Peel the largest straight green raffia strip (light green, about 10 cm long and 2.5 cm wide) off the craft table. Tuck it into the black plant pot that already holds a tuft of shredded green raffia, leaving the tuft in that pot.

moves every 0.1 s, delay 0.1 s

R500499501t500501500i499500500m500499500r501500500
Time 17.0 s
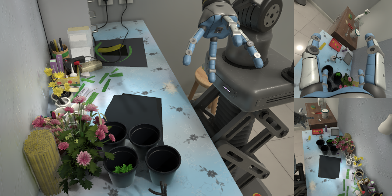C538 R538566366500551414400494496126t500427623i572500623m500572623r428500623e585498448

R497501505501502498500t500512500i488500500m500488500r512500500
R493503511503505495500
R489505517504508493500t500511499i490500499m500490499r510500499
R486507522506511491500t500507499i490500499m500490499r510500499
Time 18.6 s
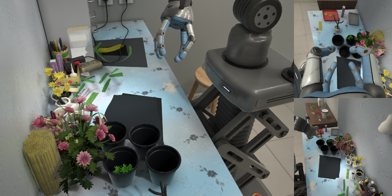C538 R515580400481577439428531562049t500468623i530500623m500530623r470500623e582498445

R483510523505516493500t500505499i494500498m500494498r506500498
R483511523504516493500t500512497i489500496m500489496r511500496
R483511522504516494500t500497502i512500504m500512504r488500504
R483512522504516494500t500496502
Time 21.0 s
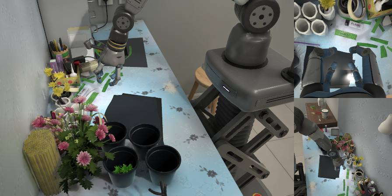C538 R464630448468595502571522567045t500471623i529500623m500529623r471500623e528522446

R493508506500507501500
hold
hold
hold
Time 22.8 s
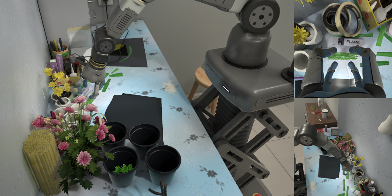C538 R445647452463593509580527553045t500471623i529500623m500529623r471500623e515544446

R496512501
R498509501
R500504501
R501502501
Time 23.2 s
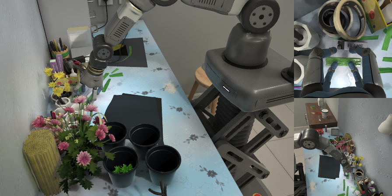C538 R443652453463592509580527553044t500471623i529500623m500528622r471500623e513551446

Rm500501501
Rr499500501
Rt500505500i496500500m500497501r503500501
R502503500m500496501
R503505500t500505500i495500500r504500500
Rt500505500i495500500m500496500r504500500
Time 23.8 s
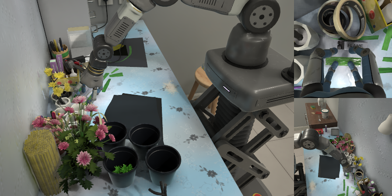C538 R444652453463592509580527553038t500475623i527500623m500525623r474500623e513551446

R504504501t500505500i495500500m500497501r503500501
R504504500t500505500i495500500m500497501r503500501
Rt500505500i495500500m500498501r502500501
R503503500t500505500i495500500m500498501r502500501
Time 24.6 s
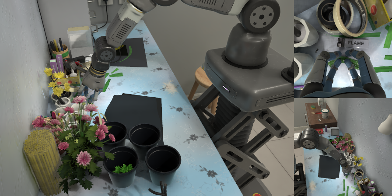C538 R445653452462592509580528553014t500486623i516500623m500514622r486500621e513550446

R504503500t500505500i495500500m500497501r502500501
R504503501t500505500i495500500m500497501r502500501
R504502501t500505500i495500500m500497501r502500501
R504502500t500505500i494500500m500497501r502500502
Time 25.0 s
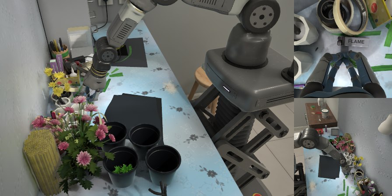C538 R446653452462592509580528553003t500492623i511500623m500508622r490500622e513550446

R504502500t500506499i494500499m500500501r503500501
R504501500t500507499i493500500m500502500r499500501
R503500501t500507499i491500501
R503497501t500507498i490500500m500501500
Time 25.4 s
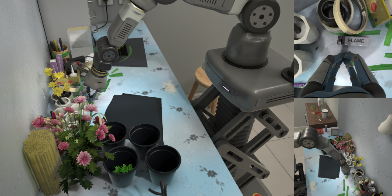C538 R447653452462592509580528553000t500494625i509500625m500508623r491500623e514549446

R503493501t500509494i485500493m500492496r508500496
R503486500t500519488i472500480m500478487r522500487
R505481499500500499500t500520486i470500478m500477485r524500485
R510477498t500516490i475500483m500482489r518500489
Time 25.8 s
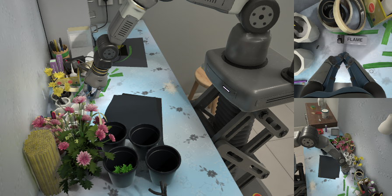C538 R447650452463592509580527553000t500497624i506500627m500507622r492500623e514546446

R514474497500500498500m500483490
R514477497
R511483498
R506491499
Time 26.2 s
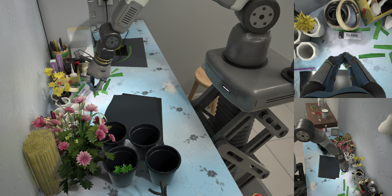C538 R452640451465593509581526553000t500498624i507500627m500507622r492500623e518536445

hold
hold
R508495499500496499500
R516491497501492498500
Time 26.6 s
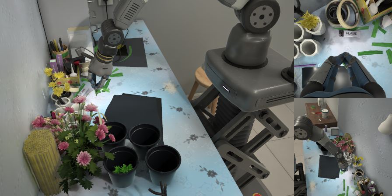C538 R454638450465593509581525553000t500498624i507500627m500507622r492500623e520534445

R524486496502487497500
R531483494503483496500
R533482492503482496500t500516490i473500482m500481488r519500488
R532483489503482495500t500519487i470500478m500478484r523500484
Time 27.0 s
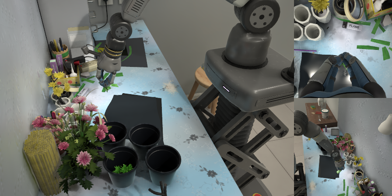C538 R463633448467594505570520568000t500498624i507500627m500506622r492500623e525526445

R531484486503482495500t500521485i466500474m500475481r526500481
R530485483503482496500t500523483i464500470m500473478r529500477
R529486480503481497500t500525480i461500466m500470475r531500474
R527487476502481498500t500521485i468500475m500477483r525500482
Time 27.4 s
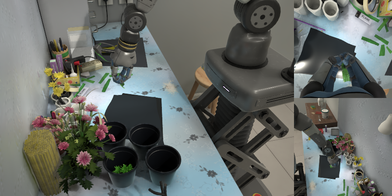C538 R477626442472596502550513585000t500498624i506500627m500505622r493500622e534516443

R524490472502481499500i467500474m500476482r525500481
R521492469502481499500t500523482i464500470m500473479r528500478
R518493467501481499500t500526480i461500466m500471475r531500474
R515494466501482499500t500528477i459500461m500468471r533500470
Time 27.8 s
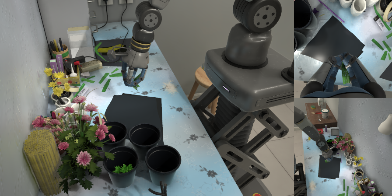C538 R488622430474597497523509597000t500498624i506500627m500505622r493500622e541511438

R513496465501482500500
R512497464501481501500
R512497464501481502500
R511497463501481502500
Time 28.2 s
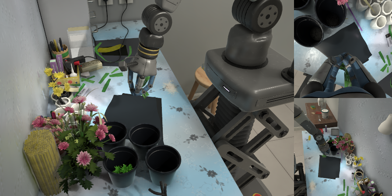C538 R494620414476597492495507600000t500498624i506500626m500505622r494500622e545509432

R511497463500481501500
R511497464500481501500t500522481i465500467m500473477r528500476
R510497464500481502500t500517486i472500476m500479484r522500483
R509498464501482502500t500512489i478500482m500485489r516500488
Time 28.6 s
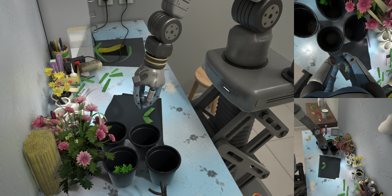C538 R498619397476596487466505594000t500498624i506500626m500505622r493500622e547509426

R507499463501482502500t500507495i487500491m500493496r508500495
R504499463500481502500t500503497i493500495m500500499r502500498
R501500463500481502500t500503498i493500496r502500499
R497502464500481501500
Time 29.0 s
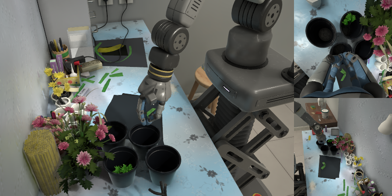C538 R501619381478596482441502581000t500496623i508500625m500506621r491500622e548512419

R491504466500481502500
R487506470500482502500i493500496
R488505477499486502500t500503497m500498499
R490503485499491501500
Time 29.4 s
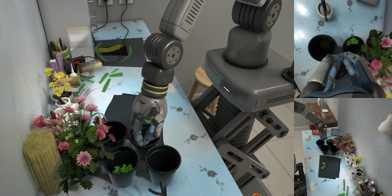C538 R497622365482596477420499561000t500496623i508500625m500507621r491500622e544519411

R495501494500495501500m500497499
Rt500503498
hold
Rt500499500i499500499m500501502r500500501
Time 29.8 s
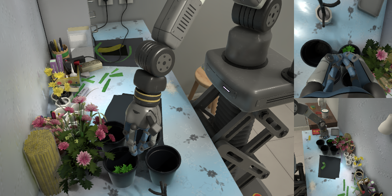C538 R495623361483595475415498553000t500495622i508500625m500507621r491500622e542522409

R500499501m500500502
Rr501500501
R502497504499503499500t500484500i515500499m500514501r488500500
R506495510499508498500t500478500i524500499m500523500r478500499
R508493516499512498500t500477500i521500499m500521500r480500499
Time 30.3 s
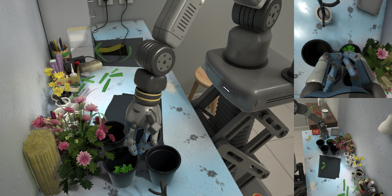C538 R495623362483595475417500556012t500487622i514500624m500512623r486500624e542521410

R510492520499515497500t500487500r487500500
R510492522499516497500i505500500r495500500
R509493523499517497500i501500500m500502500
R508494523499517497500t500500501
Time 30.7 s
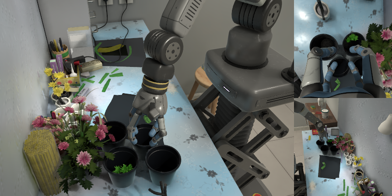C538 R499620370481596478432504573046t500470622i531500624m500529623r470500623e545516414

R507494523499516497500
R505495524499516497500i499500500r501500500
R504496525499517497500t500501500
R503496525499517498500
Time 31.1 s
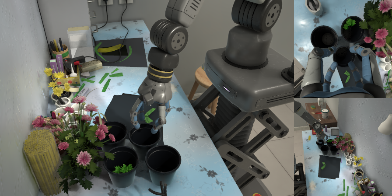C538 R502618380480596481453508588046t500470623i531500624m500529623r470500623e548512419

R503497525499517498500t500501500i499500499
R502498525499517498500
R500498525498517498500
R499498525498517498500
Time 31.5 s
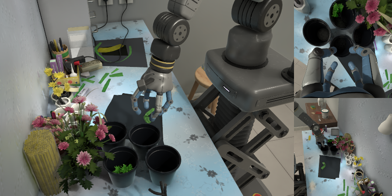C538 R502617391478596485478511597045t500471623i529500623m500529623r471500623e550509423

R499499526498516498500
R499499524499515498500
R499498519499513498500
R500499513499509499500
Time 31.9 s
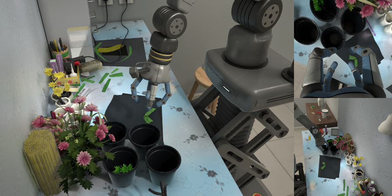C538 R502617401478597487502513599045t500471623i529500623m500529623r471500623e550507428

hold
R500499502
hold
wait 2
R502502509501498498500t500495500i505500500m500505500r495500500
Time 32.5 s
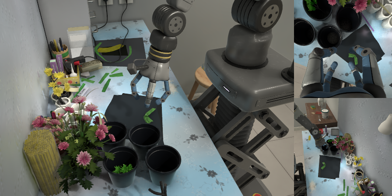C538 R502617403478597488508514599045t500471623i529500623m500529623r471500623e550507429

R504506518501497496500
R505511528501495494500
R506517536502492492500
R507526538503491490500
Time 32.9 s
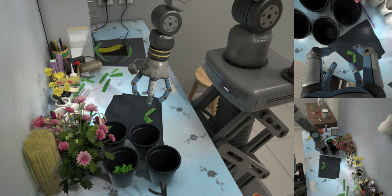C538 R503620410484598488504512599054t500466623i533500623m500534623r466500623e548507431

R508534535504490489500
R508537526503491490500
R507536518503492492500
R505528511502494494500
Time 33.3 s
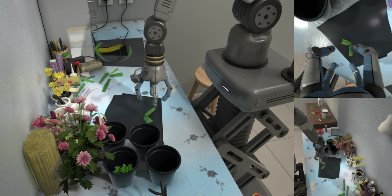C538 R507634424501600491491509599055t500466623i534500623m500534623r466500623e535515435

R503518507501496496500
R502508504
R501502501
hold
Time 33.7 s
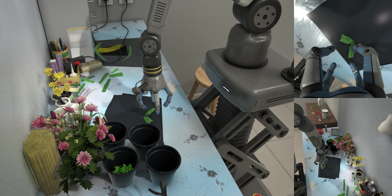C538 R508643427508599493486508599055t500466623i534500623m500534623r466500623e528523436

hold
R501504501
R501511502500501500500
R501515502500502500500
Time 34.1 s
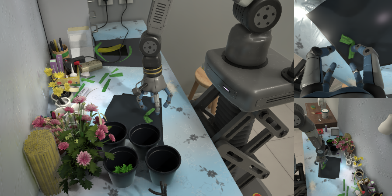C538 R508644427508599494486508599055t500466623i534500623m500534623r466500623e528523435

R501516502
R501513502
R501509501
R500507500
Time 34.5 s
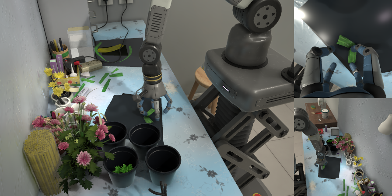C538 R508651428508599494487507599055t500466623i534500623m500534623r466500623e524529435

R501507500
Ri501500501
R501505500
Ri502500502
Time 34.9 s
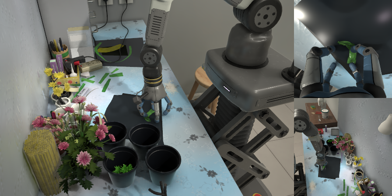C538 R508653428507600494487507599054t500466623i533500622m500533622r466500623e523530435

hold
Rm500502502
Ri503500502
Rt500505500i497500501m500497502r505500500
R500504501m500497501
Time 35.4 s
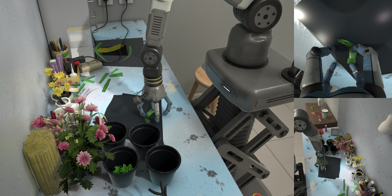C538 R508653428507600494487507599054t500466623i533500622m500533622r466500623e523530435

R499504501t500505500i496500501m500497501r505500500
R499503501t500505500i496500501m500497501r505500500
R500503502t500505500i496500501m500497501r505500500
R500503502t500505500i496500501m500497501r505500500
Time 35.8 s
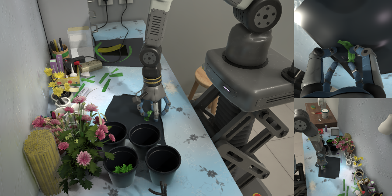C538 R507653428507600494487507599044t500472623i529500623m500529622r471500623e523530435

R500503502t500505500i496500501m500497501r505500500
R500503502t500505500i497500501m500497501r505500500
R499503502t500505500i497500501m500498501r505500500
R499503502t500505500i497500501m500498501r505500500
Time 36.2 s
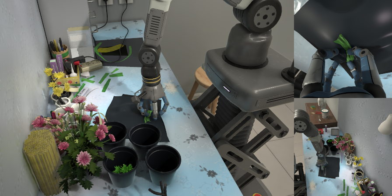C538 R507653429507600494487507599032t500478623i523500622m500524622r476500623e522531436

R500503502t500505500i497500501m500498501r506500500
R500503502t500505500i497500501m500498502r506500500
R499503502t500505500i498500501m500498502r506500500
R499503502t500505500i498500502m500498502r506500500
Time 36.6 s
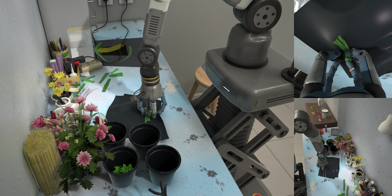C538 R506653429507600494487507599022t500484623i518500622m500519622r482500624e522531436

Rt500505500i498500501m500498501r506500499
R499503502t500505500i498500501m500498501r507500499
Rt500505500i497500501m500498501r506500499
R499503502t500506499m500498501r506500499
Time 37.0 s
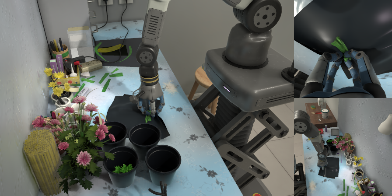C538 R505653430508600494487507599012t500489623i514500622m500515622r488500623e522531437

R499503502t500506499i497500501m500498501r506500499
R499502502t500501499i497500501m500497501r506500499
R499502502i496500501m500497501r507500499
R499501502i495500500m500496500r502500499
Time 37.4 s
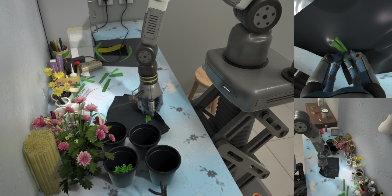C538 R505653430508599493487507599008t500491624i511500623m500513623r490500624e522531437

R500500502i500500499m500495500
R501497501i501500499m500494499
R501494500500500501500
R501489500500500503500m500493500
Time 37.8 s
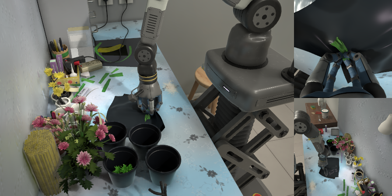C538 R504652431508599494487507599006t500491624i511500623m500510624r490500624e522531438

R501484500499500504500m500494499
R501477497499500505500m500492501
R501471493499500507500m500491500
R501469490498500508500t500507497i492500496m500487494r511500495
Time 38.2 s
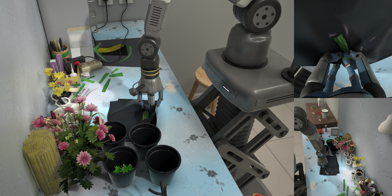C538 R504646430502600493487507599003t500491624i512500623m500507625r490500624e526524437

R500470489498500507500t500516490i478500486m500475479r525500484
R501477490499500505500t500525482i468500475m500465464r535500471
R501485493499500504500t500526480i467500472m500464462r536500467
R500492497i468500473
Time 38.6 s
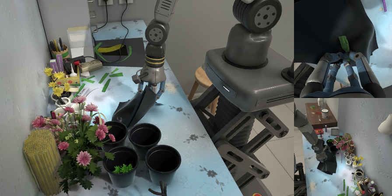C538 R504634425492599491486508599000t500492623i509500622m500504625r492500624e536515436

Rm500465464
hold
Ri469500474
hold
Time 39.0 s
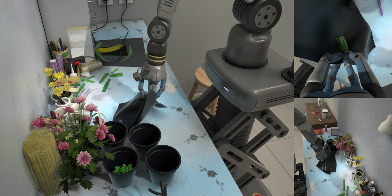C538 R504632424490599490486508599000t500492623i508500621m500504625r492500623e538513436

hold
hold
hold
hold
